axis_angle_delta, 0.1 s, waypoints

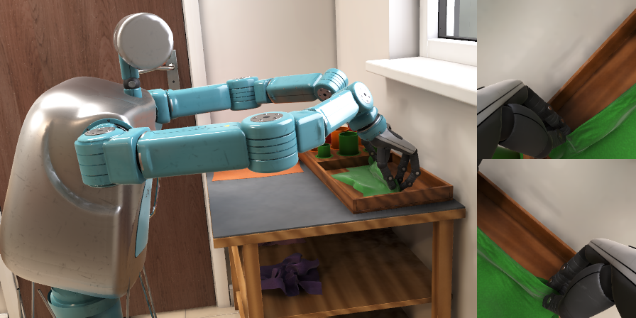R 751 -97 37, -3 0 -100, 100 -3 -3, 0, tips 14 39 123, 22 51 126, 5 56 123. L 766 87 43, 1 0 -100, -100 2 -1, 0, tips 13 -48 121, 22 -50 126, 3 -57 123. Base. Camera 359 -1169 442, 4 96 -28, 99 -7 -9

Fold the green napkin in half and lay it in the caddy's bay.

right position: 0.5 -0.1 -0.8; rotation: -0.15 -0.99 -0.01 1.2; thumb: 0.5 2.8 -1.4; index: -0.4 -2.5 -1.3; middle: -0.1 -0.5 -0.2
left position: 1.0 0.1 -1.4; rotation: -0.06 -0.04 -1.00 0.5; thumb: 0.7 -2.3 -1.3; index: -0.4 2.2 -1.2; middle: 0.1 0.6 -0.3
base: 0.0 0.0 0.0
